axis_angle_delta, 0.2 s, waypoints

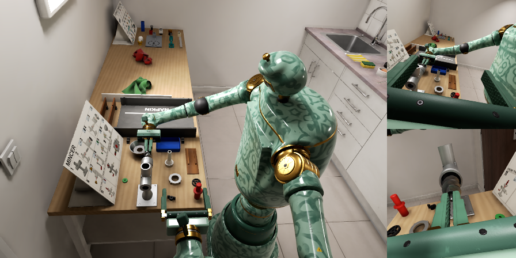R 552 -113 936, -5 100 -5, 100 5 0, 7. L 397 281 1163, 6 -100 0, -100 -6 0, 110. Base. Camera 439 743 1811, -8 -76 -65, -100 3 8

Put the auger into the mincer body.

right position: 0.0 0.9 0.5; rotation: 1.00 0.07 0.00 1.5; gripper: 0.0
left position: 0.0 0.0 0.0
base: 0.0 0.0 0.0
